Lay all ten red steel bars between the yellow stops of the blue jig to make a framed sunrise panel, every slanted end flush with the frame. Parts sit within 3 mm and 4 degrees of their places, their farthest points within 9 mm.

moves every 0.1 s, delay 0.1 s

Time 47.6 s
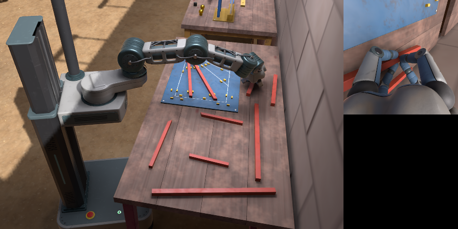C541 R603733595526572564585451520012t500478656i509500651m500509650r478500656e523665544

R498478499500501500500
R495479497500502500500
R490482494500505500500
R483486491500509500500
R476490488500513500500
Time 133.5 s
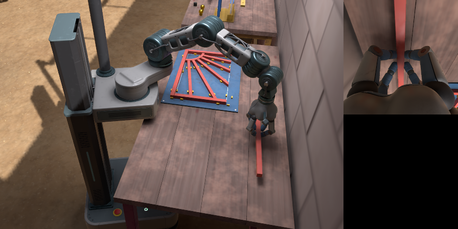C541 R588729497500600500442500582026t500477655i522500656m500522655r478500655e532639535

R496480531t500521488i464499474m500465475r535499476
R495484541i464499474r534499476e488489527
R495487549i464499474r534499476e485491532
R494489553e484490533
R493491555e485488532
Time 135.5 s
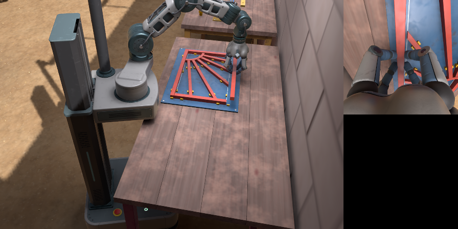C541 R576726600500600500443500582026t500477654i522500655m500522655r478500655e511631589

R499504510i464498474r534498476
Ri464498474r534498476
Ri464498474r534498476
Ri464498474r534498476
R500499499i464498474r534498476
Ri464498474r534498476
R500499499500501500500i464498474r534498476
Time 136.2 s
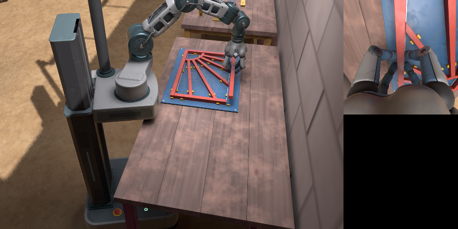C541 R576727603500600500443500582026t500477654i522500655m500522655r478500655e512631590

R500500499i464498474r534498476
Ri464498474r534498476
Ri464498474r534498476
Ri464498474r534497476
Ri464498474r534497476
Ri464497473r534497476
R500502500i464497473r534497476
R500508500i464497474r534497476
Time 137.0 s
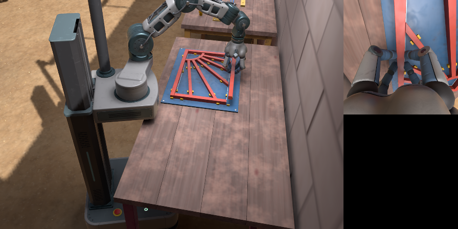C541 R576728602500600500444500583026t500477654i522500655m500522655r478500655e512632590

R499512500i464497474r534497476
R499512500i464497474r534497476
R499509500i464497474r534497476
R498507500i464497474r534497476
R498506500i464497474r534497476
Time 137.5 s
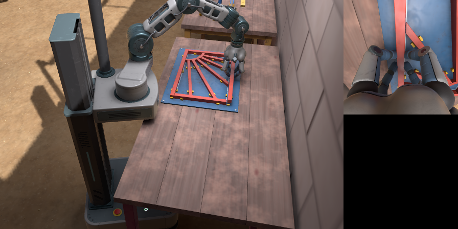C541 R575733603500600500444500583026t500477654i522500655m500522655r478500655e513633590

R498505500i464497474r534497476
R499504500i464497474r534497476
R500502500i464497474r534497476
R500501500i464497474r534497476
Ri464497474r534497476
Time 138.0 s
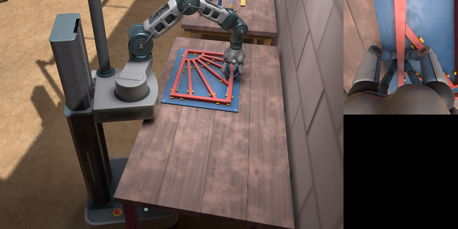C541 R575736603500600500444500583026t500477654i522500655m500522655r478500655e514634590

Ri464497474r534497476
Ri464497474r534497476
Ri464497474r534497476
Rt500515492i471497482m500473483r527497483
Rt500505498i490499495m500490495r510499495
Rt500499500i501500500m500501500r499500500
Rt500497500i503500500m500503500r497500500
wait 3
R500499500
R500498500
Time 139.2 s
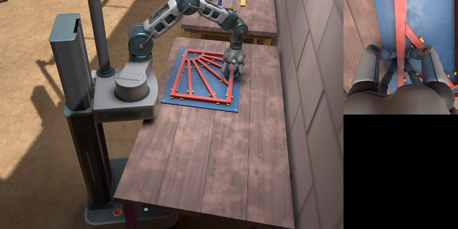C541 R575736603500600500444500583033t500474655i525500656m500526655r474500655e514634590

R500496499
R500493499t500501500
R500488500i499500499m500499499r501500499e495498500
R499481500t500494501i507500500m500507500r494500500e492496500
R498472499t500483502i518500501m500518501r483500502
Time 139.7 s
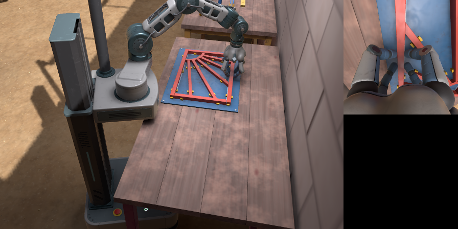C541 R575731603500600500444500583034t500474655i526500655m500526655r474500655e512633590

R496463497t500482502i519500502m500518502r482500502
R492459495m500514502r486500502
R487459494t500494501i507500501r492500501
R485463493
R485468493i502500500m500502500
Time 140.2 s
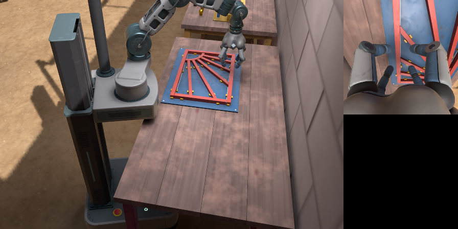C541 R571713601500600500444500583070t500456657i544500657m500544657r456500657e505625588

R487477494t500499500
R490485496i501500500
R495492497
hold
hold
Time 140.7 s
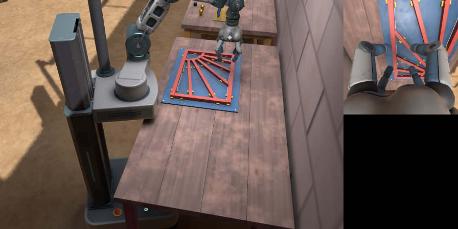C541 R566703598500600500444500583073t500454657i546500657m500546657r455500657e497620587

hold
hold
hold
hold
hold
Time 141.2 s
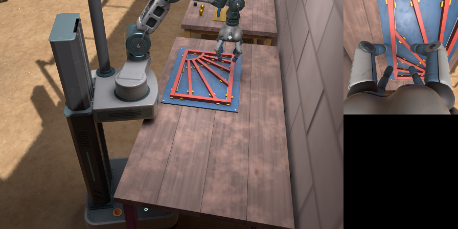C541 R566704598500600500444500583073t500454657i546500657m500546657r455500657e497620587

hold
hold
hold
hold
hold
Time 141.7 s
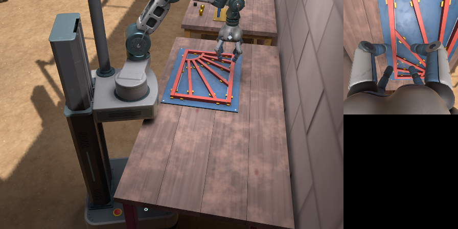C541 R566704598500600500444500583073t500454657i546500657m500546657r455500657e497620587

done
